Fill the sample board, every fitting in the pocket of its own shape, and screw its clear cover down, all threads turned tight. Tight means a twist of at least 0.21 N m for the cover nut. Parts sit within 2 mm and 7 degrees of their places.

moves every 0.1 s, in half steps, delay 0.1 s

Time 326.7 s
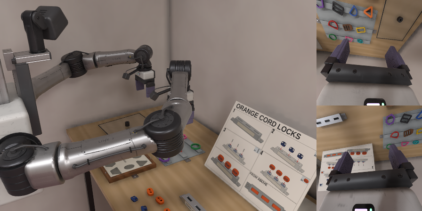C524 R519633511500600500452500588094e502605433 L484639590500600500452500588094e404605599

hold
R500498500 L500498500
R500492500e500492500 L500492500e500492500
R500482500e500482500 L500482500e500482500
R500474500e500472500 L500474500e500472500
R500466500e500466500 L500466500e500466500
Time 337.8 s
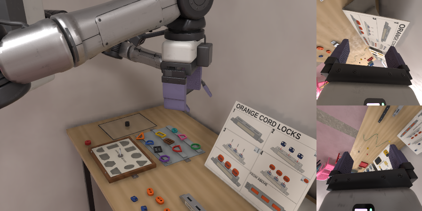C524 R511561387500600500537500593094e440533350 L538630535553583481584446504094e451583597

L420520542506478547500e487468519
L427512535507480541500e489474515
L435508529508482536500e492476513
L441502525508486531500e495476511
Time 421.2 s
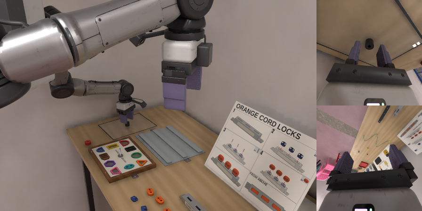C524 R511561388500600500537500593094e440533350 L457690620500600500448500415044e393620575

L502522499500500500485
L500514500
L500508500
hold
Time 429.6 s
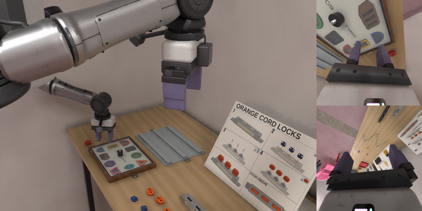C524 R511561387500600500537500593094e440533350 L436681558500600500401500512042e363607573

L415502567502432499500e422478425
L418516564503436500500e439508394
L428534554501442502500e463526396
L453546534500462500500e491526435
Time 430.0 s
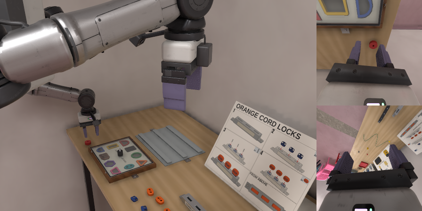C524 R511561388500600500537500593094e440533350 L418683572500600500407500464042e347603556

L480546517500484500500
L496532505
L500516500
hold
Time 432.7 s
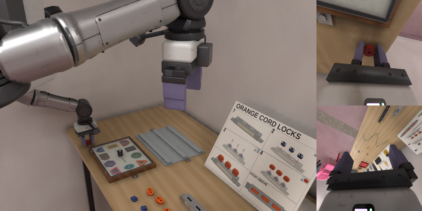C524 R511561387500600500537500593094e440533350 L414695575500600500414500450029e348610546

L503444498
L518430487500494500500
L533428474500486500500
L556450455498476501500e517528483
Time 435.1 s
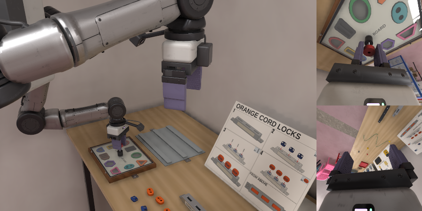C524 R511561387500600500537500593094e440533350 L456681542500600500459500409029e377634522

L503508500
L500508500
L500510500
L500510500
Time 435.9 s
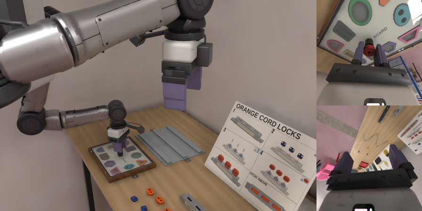C524 R511561387500600500537500593094e440533350 L456685542500600500459500409029e377634522

L500502500500580500500e485484586
L500502500500604500500
L500502500500618500500e496468626
L500502500500620500500
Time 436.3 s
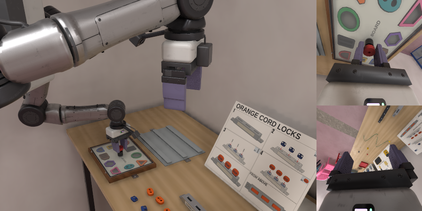C524 R511561388500600500537500593094e440533350 L456685542500600500418500443029e375631538

L500502500500620500500
L500502500502620499500e534452623
L500502500502622499500
L500502500500622500500
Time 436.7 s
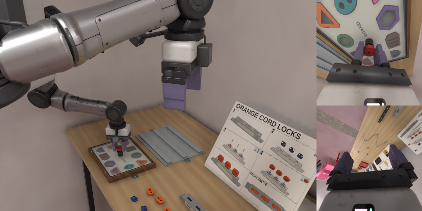C524 R511561388500600500537500593094e440533350 L456685542500600500404500528029e379622564

L500502500500620500500
L500502500500620500500
L500502500500620500500
L500502500500620500500
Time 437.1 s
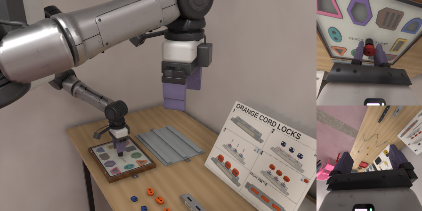C524 R511561388500600500537500593094e440533350 L456685542500600500462500592029e392611585

L500502500500620500500
L502502499500620500500
L502502499500620500500
L502502499500620500500
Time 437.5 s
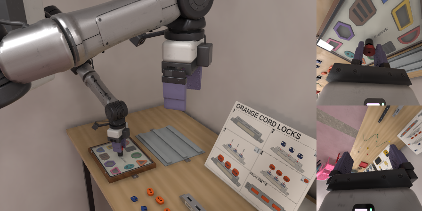C524 R511561388500600500537500593094e440533350 L456685543500600500548500588029e411598598

L502502499500620500500
L502502499500618500500
L502502499500620500500
L502502499500620500500
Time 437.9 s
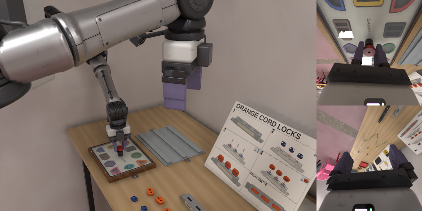C524 R511561388500600500537500593094e440533350 L456685543500600500598500519029e428589602

L500502497500620500500
L500502497499620498500
L500502497499620498500
L500502497500618500500
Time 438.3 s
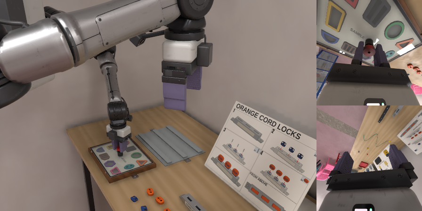C524 R511561388500600500537500593094e440533350 L456685543500600500576500435029e438585601

L500502497500618500500
L500502497500620500500
L499502498500620500500
L499502498500620500500
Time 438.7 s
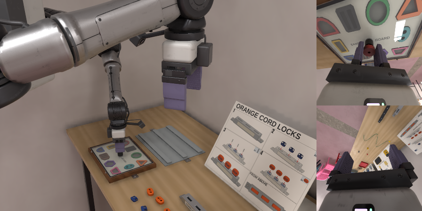C524 R511561388500600500537500593094e440533350 L456685542500600500498500400029e444582600

L499502498500618500500
L499502498500614500500
L499502498500592500500
L499502498500564500500
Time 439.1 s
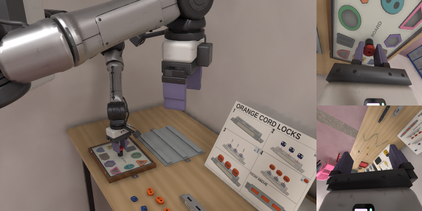C524 R511561387500600500537500593094e440533350 L456685542500600500422500438029e448581599

L500502500500534500500
hold
hold
L500502500500500500510
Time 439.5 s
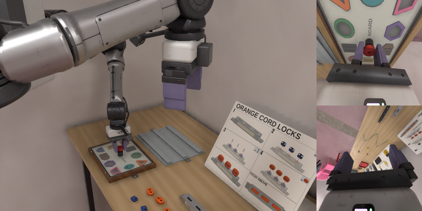C524 R511561387500600500537500593094e440533350 L456685542500600500407500464029e449580599

L500502500500500500508
hold
hold
L500500500500494500500
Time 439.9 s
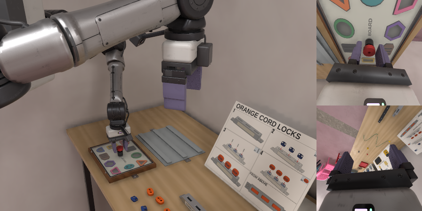C524 R511561387500600500537500593094e440533350 L456685542500600500406500465039e449581599

L500500500500474500500
L500500500500450500500
L500500500500420500500e480506507
L500500500500394500500
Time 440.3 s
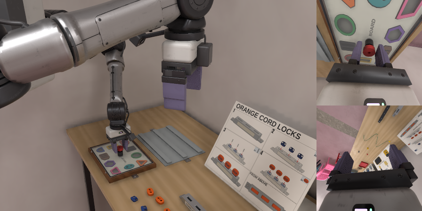C524 R511560387500600500537500593094e440533350 L456685542500600500415500448037e448581599

L497500500500382500500
L502500499500380500500
L500500500500380500500
L500502500500382500500
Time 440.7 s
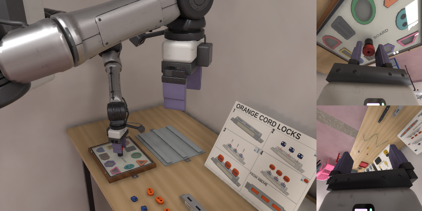C524 R511560387500600500537500593094e440533350 L456685542500600500481500402037e444583600

L500502500500382500500
L500500500500380500500
L500500500500380500500
L500500500500380500500e461518503
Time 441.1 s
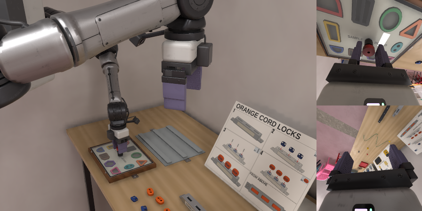C524 R511560387500600500537500593094e440533350 L456685542500600500564500423037e439585601

L500500500500382500500
L497500500500382500500
L500500500500382500500
L500500500500380500500
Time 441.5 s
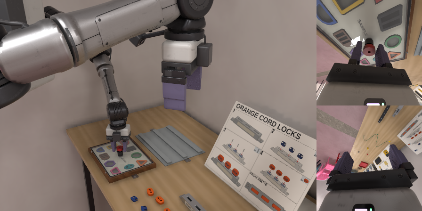C524 R511561387500600500537500593094e440533350 L456685542500600500600500502037e430589602

L500500500500380500500e427538488
L500502500500382500500
L500502500500382500500
L500500500500382500500
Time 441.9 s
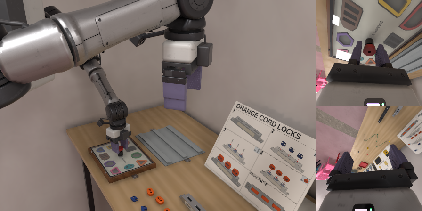C524 R511561387500600500537500593094e440533350 L456685542500600500561500579037e416596599

L500500500500382500500
L500500500500380500500
L500500500500380500500
L500502500500382500500
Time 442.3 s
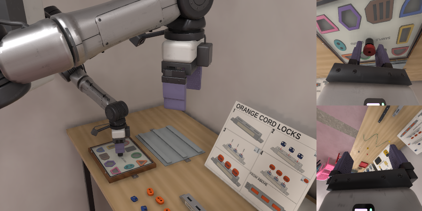C524 R511561387500600500537500593094e440533350 L456685542500600499477501597037e397608589

L500502500500382500500
L502500499502382499500
L502500499502382499500
L500500497500382500497
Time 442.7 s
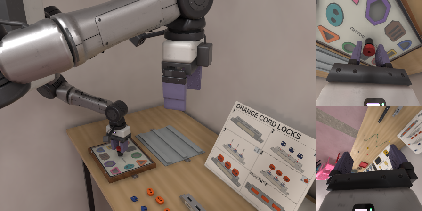C524 R511561387500600500537500593094e440533350 L456685543500600500410500543037e381620570

L502500499500380500500e474542381
L502500499500386500500
L502500499500408500500
L502500499500434500481
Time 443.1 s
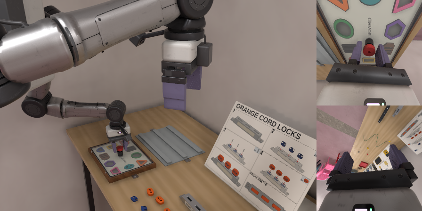C524 R511560387500600500537500593094e440533350 L456685543500600499409500458037e375629544

L501500502503466500500
hold
hold
L500500500500500500500
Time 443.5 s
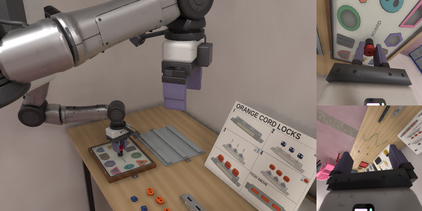C524 R511561387500600500537500593094e440533350 L456685542500600500426500432027e375632534

hold
hold
L500500500500524500500e499494533
L500500500500552500500
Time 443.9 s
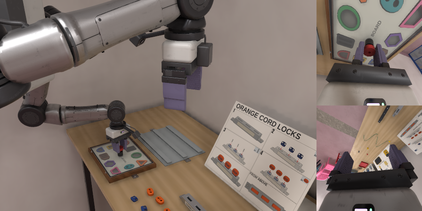C524 R511561387500600500537500593094e440533350 L456685542500600500427500432027e375632534

L500500500500584500500
L500500500502608499500e511466612
L500500500502618499500
L500500500500618500500
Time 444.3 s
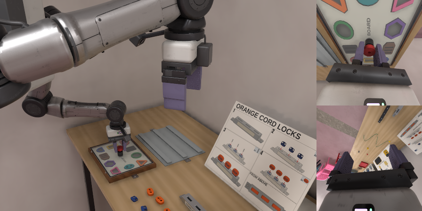C524 R511561388500600500537500593094e440533350 L456685542500600500401500483027e376627552

L502500499500618500500e547448614
L502500499502620499500
L502500499500620500500
L502500499500618500500
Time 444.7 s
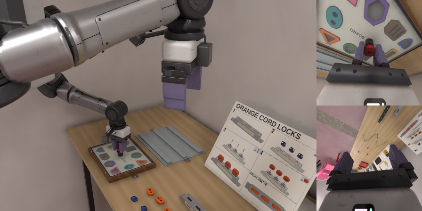C524 R511561388500600500537500593094e440533350 L456685542500600500425500566027e385616576

L502500499500618500500
L502500499500620500500
L502500499500620500500
L502500499500618500500
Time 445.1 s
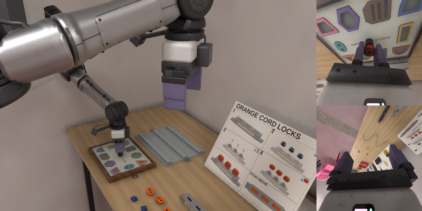C524 R511561388500600500537500593094e440533350 L456685542500600500504500600027e402604593

L502500499500618500500
L502500499500618500500
L502500499499618498500
L500500497499618498500
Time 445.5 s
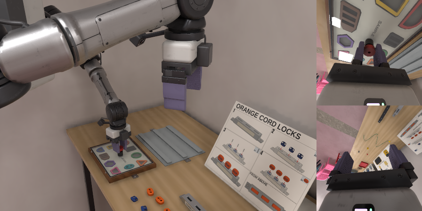C524 R511561388500600500537500593094e440533350 L456685543500600500580500560027e421593600

L500500497500620500500
L499500498500620500500
L499500498499620498500
L499500498500618500500
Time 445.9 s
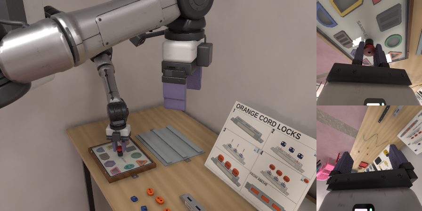C524 R511561388500600500537500593094e440533350 L456685543500600500597500475027e434587601

L499500498500618500500
L499500498499620498500
L499500498500620500500
L499500498500620500500
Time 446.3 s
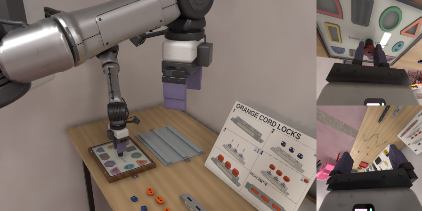C524 R511560387500600500537500593094e440533350 L456685543500600500542500409027e441584601

L499500498500620500500
L499500498500620500500
L500500500500618500500
L500500500500614500500
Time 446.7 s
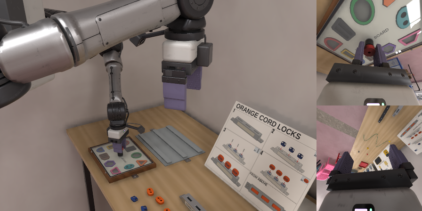C524 R511560388500600500537500593094e440533350 L456685542500600500456500410027e446582600

L500500500500594500500
L500500500500568500500
L500500500500536500500
L500500500500512500500
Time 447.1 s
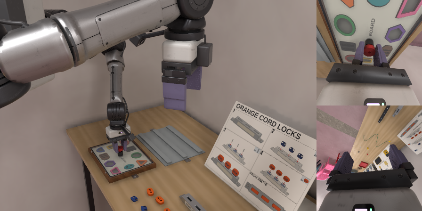C524 R511561387500600500537500593094e440533350 L456685542500600500409500459027e449581599

hold
hold
L500500500500500500510
hold
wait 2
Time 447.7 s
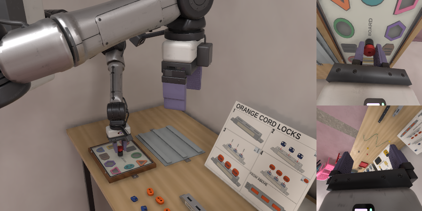C524 R511561387500600500537500593094e440533350 L456685542500600500407500464027e449581599

hold
hold
L500500500500484500500
L500500500500458500500e488506504
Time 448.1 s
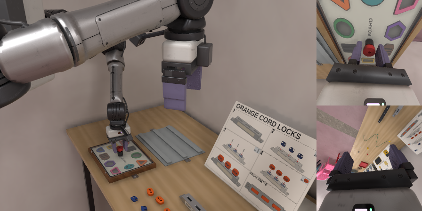C524 R511561387500600500537500593094e440533350 L456685542500600500407500463037e449581599

L499500498500428500500
L497500500500402500500
L502500499500386500500
L503500500500382500500
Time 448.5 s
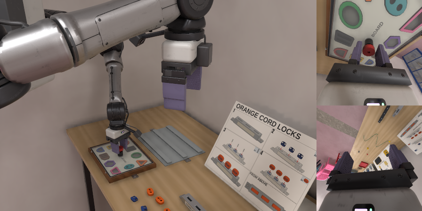C524 R511560387500600500537500593094e440533350 L456685542500600500444500417037e446582600

L500500500500380500500
L498500501500380500500
L500500500500380500500
L500500500500380500500e471512504
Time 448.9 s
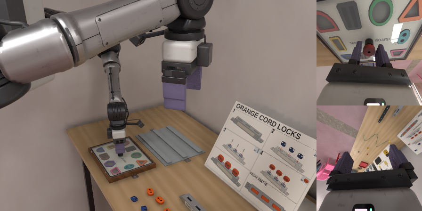C524 R511561387500600500537500593094e440533350 L456685542500600500529500404037e443583601

L500500500500382500500
L498502501500382500500
L500502500500380500500
L502500499500380500500e454522501
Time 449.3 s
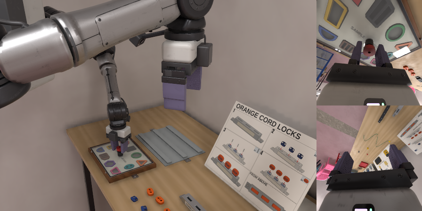C524 R511561387500600500537500593094e440533350 L456685543500600500592500462037e436586601

L500500500500380500500
L499500498500382500500
L500500500500382500500
L500500500500382500500
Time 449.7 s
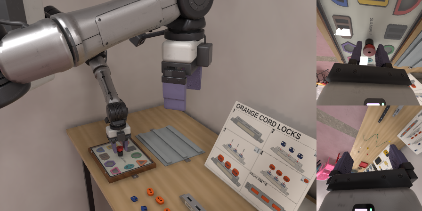C524 R511561387500600500537500593094e440533350 L456685542500600500588500548037e426591601

L500500500500380500500e417546476
L500500500500380500500
L499502498500382500500
L500502500502382499500
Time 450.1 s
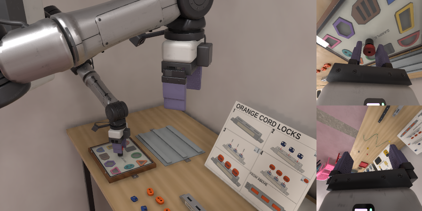C524 R511561387500600500537500593094e440533350 L456685542500600499518501598037e409600597

L500500500500382500500
L500500500500380500500
L500500500500380500500
L502500499500382500500
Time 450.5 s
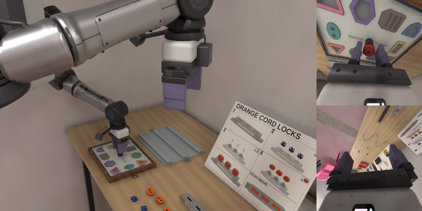C524 R511561388500600500537500593094e440533350 L456685543500600500434500575037e390612583

L502500499500382500497
L502500499502382499500e457550391
L500502497502394499500
L502500499500414500500
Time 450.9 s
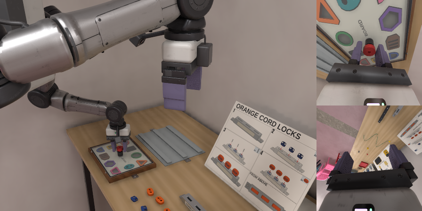C524 R511561387500600500537500593094e440533350 L456685543500600500400500498034e377624561

L502500499500444500484
L500500500501476502500
hold
hold
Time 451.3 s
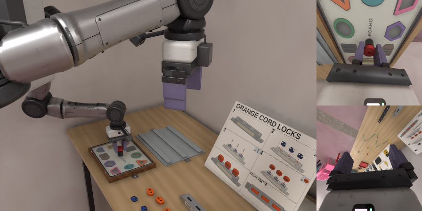C524 R511560387500600500537500593094e440533350 L456685542500600500407500464027e375629547

hold
hold
L500500500502528499500
L500500500502560499500e510478566
L501500502502588499500
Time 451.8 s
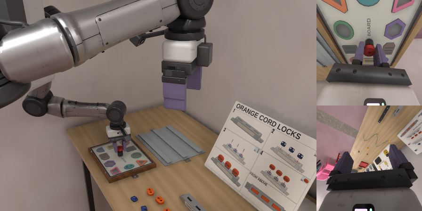C524 R511560387500600500537500593094e440533350 L456685542500600500403500477027e375628549

L501500502502608499500
L500500500502618499500e546450612
L500500500502620499500
L502500499500620500500
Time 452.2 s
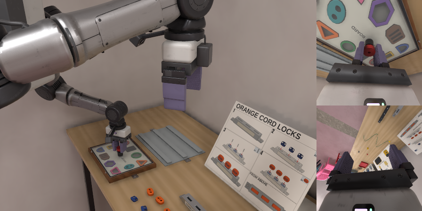C524 R511561388500600500537500593094e440533350 L456685542500600500416500554027e382619571

L502500499500620500500
L502500499500620500500
L502500499500622500500
L502500499500622500500
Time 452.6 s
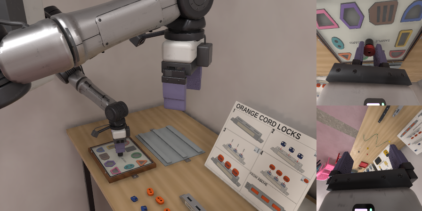C524 R511561388500600500537500593094e440533350 L456685542500600500488500599027e397608590

L502500499500620500500
L502500499500618500500
L502500499500620500500
L500500497500620500500
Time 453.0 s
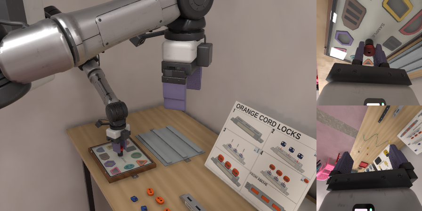C524 R511561388500600500537500593094e440533350 L456685543500600500570500571027e416596599

L500500497500620500500
L500500497500620500500
L500500497500620500500
L500500497500620500500
